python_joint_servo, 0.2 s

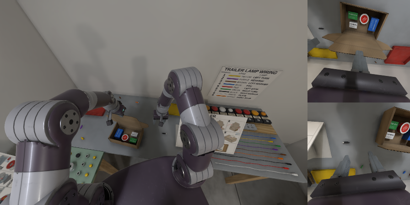R joints 1 16 33 109 17 19 -6, 392 -175 179, 6 9 -99, 20 97 10, 55. L joints -16 1 42 91 8 31 -21, 454 55 284, 24 -15 -96, 52 85 0, 0. Torso joints 847. Base. Camera 15 -23 860, 63 -19 -76, -29 -96 0
right.servo_j([0.022, 0.286, 0.571, 1.910, 0.295, 0.329, -0.098])
right.gripper.move(0.055)
left.servo_j([-0.286, 0.020, 0.732, 1.587, 0.145, 0.535, -0.374])
left.gripper.move(0.000)
torso.move(0.847)
base.move(0.000, 0.000, 0.000)

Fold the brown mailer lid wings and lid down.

right.servo_j([0.023, 0.291, 0.567, 1.905, 0.290, 0.334, -0.093])
left.servo_j([-0.282, 0.050, 0.765, 1.603, 0.127, 0.503, -0.369])
